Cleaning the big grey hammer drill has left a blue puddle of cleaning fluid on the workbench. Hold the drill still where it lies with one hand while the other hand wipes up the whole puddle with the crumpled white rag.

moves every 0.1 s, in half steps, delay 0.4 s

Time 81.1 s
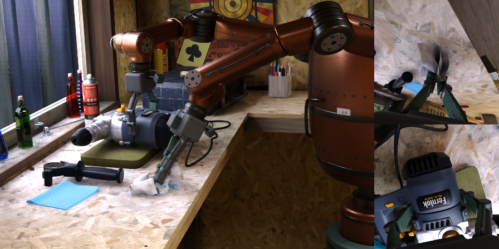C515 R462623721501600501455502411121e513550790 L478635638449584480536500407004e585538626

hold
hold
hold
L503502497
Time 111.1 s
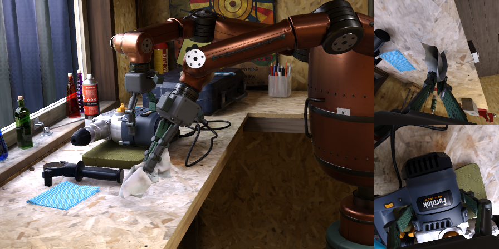C515 R462623721501600502455502411121e513550790 L474615607451582470551500414004e590537619

L468560434
L475576445
L483578463
L492568482
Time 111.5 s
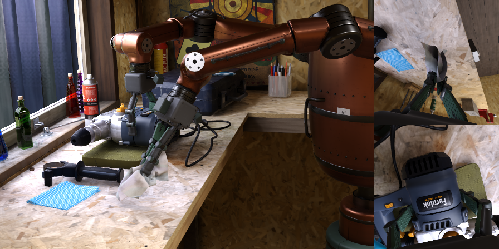C515 R462623721501600502455502411121e513550790 L471617604451582471551500414004e589540619

L499552491
L501530496
hold
hold
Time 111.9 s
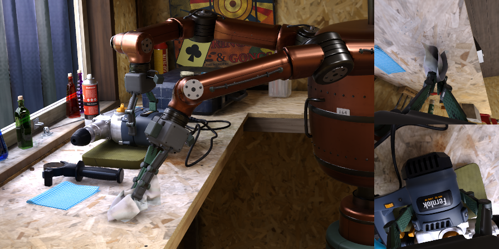C515 R462623721501600502455502411121e513550790 L467630595451582471551500414004e585556620

hold
hold
hold
hold
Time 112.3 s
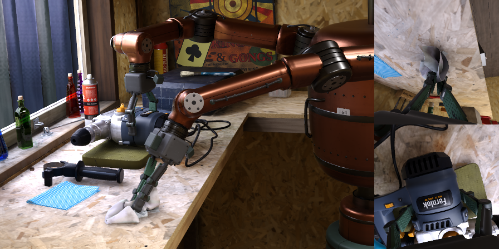C515 R462623721501600502455502411121e513550790 L466635594451582470551500414004e584561620

hold
hold
hold
hold
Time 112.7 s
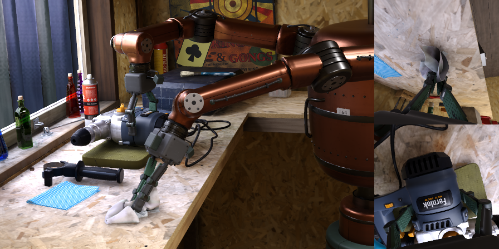C515 R462623721501600502455502411121e513550790 L466635594451582470551500414004e584561620

hold
hold
hold
hold
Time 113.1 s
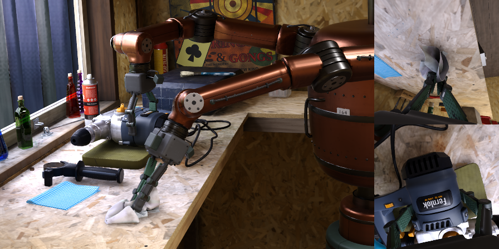C515 R462623721501600502455502411121e513550790 L466635594451582470551500414004e584561620

hold
hold
hold
hold
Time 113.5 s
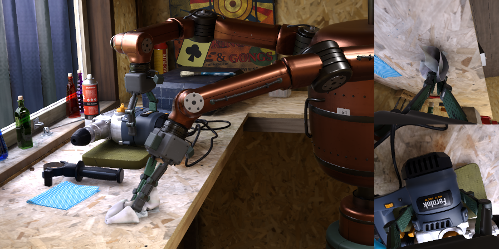C515 R462623721501600502455502411121e513550790 L466635594451582470551500414004e584561620

hold
hold
hold
hold
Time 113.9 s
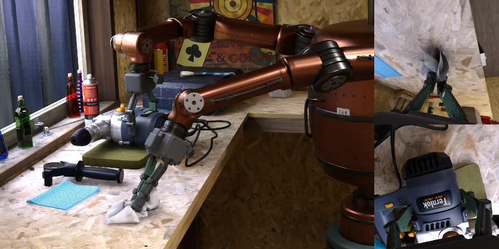C515 R462623721501600502455502411121e513550790 L466635594451582470551500414004e584561620

hold
hold
hold
hold
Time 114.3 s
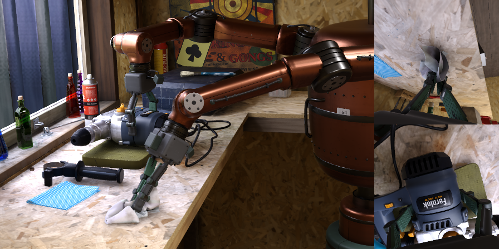C515 R462623721501600502455502411121e513550790 L466635594451582470551500414004e584561620

hold
hold
hold
hold
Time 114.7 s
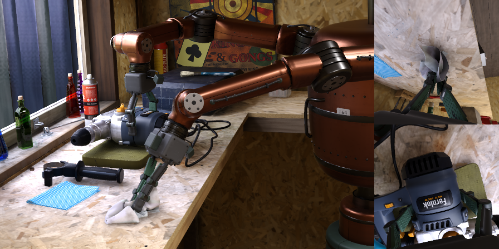C515 R462623721501600502455502411121e513550790 L466635594451582470551500414004e584561620

hold
hold
hold
R505488493495500502517 L503498499500500500540
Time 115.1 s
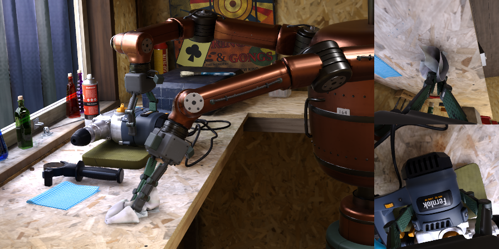C515 R462623721501600502455502411121e513550790 L466635594451582470551500414004e584561620

R503488497 L503496499500500500540
R503488499 L503496499500500500540
R501490503 L504492501500500500540
R502480505 L506482502500500500540
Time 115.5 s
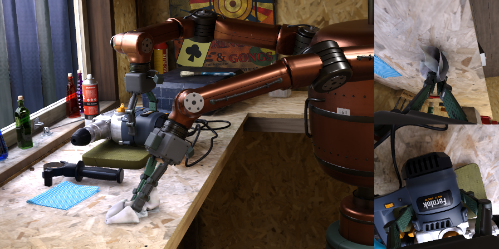C515 R462623721501600502455502411121e513550790 L466635594451582470551500414005e584561620

R501464503 L507466505500500500540
R501440503 L511444504500500500540
R502420501 L516424509500500500538e517430490
R501400503 L523402513
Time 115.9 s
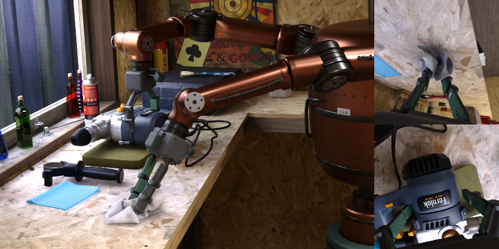C515 R462622720500600499456499410138e513550791 L467635594451582470551500414033e584561620

R503384503 L531384519
R508376507e512448492 L542376525
R512376513e515444495 L551376529
R518384520 L555382530
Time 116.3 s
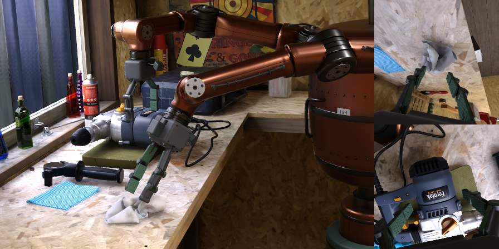C515 R462611721500600499455499411138e514547791 L468625595451582470551500414069e586554619

R522394526 L554392532
R522410526 L546410529
R520430521 L538428524
R514456514 L523456513
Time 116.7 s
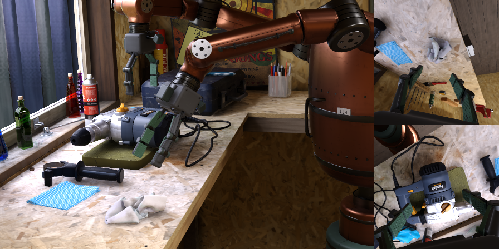C515 R463590722500600499455499411138e516539791 L475604599450581470551500414085e592536616

R506480507503500499500
hold
L500500500
hold
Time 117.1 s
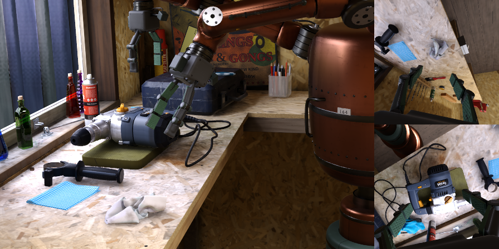C515 R467575727500600499455499411138e519532793 L483589604450582470551500414085e601522615

hold
hold
R502498501 L499500502
hold
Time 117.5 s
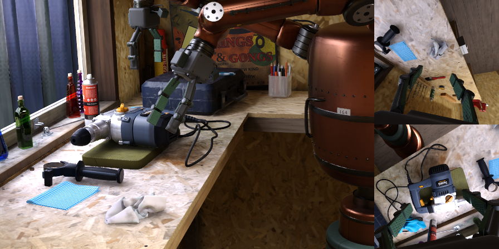C515 R467574727500600500455500411138e519531793 L484588604451582470551500414085e602520615

hold
hold
L500498500
hold
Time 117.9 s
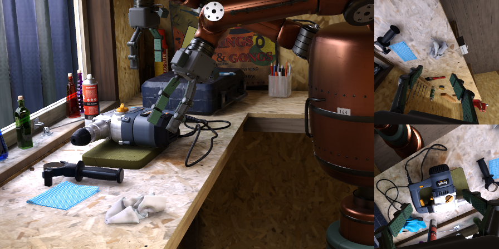C515 R467574727500600500455500411138e519531793 L484588604451582470551500414085e602520615

hold
hold
hold
hold
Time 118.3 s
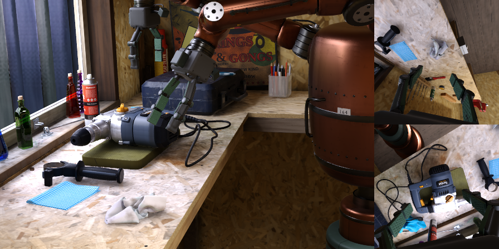C515 R467574727500600500455500411138e519531793 L484588604451582470551500414085e602520615

hold
hold
hold
hold
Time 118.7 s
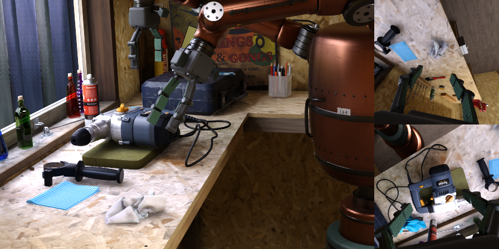C515 R467574727500600500455500411138e519531793 L484588605451582470551500414085e602520615

hold
hold
hold
hold
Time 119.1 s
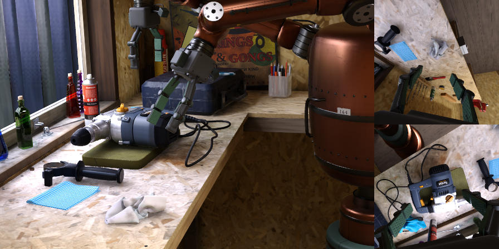C515 R467574727500600500455500411138e519531793 L484588605451582470551500414085e602520615

hold
hold
hold
hold
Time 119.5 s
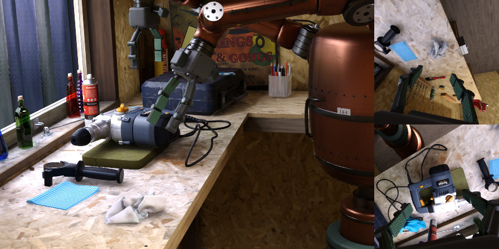C515 R467574727500600500455500411138e519531793 L484588605451582470551500414085e602520615

done
